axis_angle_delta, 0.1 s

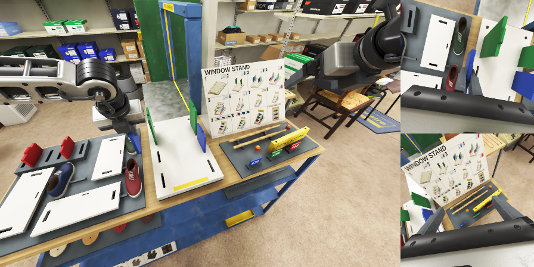R 467 -279 1181, 68 0 -73, 0 -100 0, 110. L 452 220 1026, 32 12 -94, 34 -94 0, 7. Base. Camera 122 1 1338, 72 0 -69, 1 -100 0

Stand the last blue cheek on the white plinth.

right position: 0.0 0.0 0.0; rotation: 0.73 -0.27 0.63 0.1
left position: 0.2 -4.4 -1.6; rotation: -0.94 -0.33 -0.06 0.3; gripper: 0.0
base: 0.0 0.0 0.0
